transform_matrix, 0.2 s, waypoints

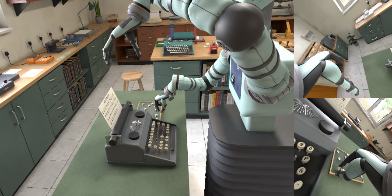R 408 -204 101, 1 0 -100, 92 -40 1, 4, tips 13 26 104, 14 49 105, 5 37 57. L 469 239 545, 0 0 -100, -87 -50 0, 81, tips 13 10 103, 18 -89 104, 3 -90 105. Base. Camera 306 888 746, 14 -88 -46, -99 -12 -7
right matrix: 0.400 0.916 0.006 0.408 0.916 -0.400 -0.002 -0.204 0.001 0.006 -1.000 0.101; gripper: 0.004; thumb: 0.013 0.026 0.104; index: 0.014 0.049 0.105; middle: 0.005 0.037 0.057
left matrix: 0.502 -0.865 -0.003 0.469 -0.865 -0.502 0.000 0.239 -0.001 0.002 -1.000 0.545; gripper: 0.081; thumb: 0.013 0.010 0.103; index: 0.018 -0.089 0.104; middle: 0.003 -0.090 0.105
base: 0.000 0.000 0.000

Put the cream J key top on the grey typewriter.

right matrix: 0.344 0.939 0.000 0.397 0.939 -0.344 0.006 -0.147 0.005 -0.002 -1.000 0.102; gripper: 0.000; thumb: 0.014 0.032 0.103; index: 0.014 0.044 0.104; middle: 0.005 0.037 0.056
left matrix: 0.502 -0.865 -0.003 0.469 -0.865 -0.502 0.000 0.240 -0.001 0.003 -1.000 0.544
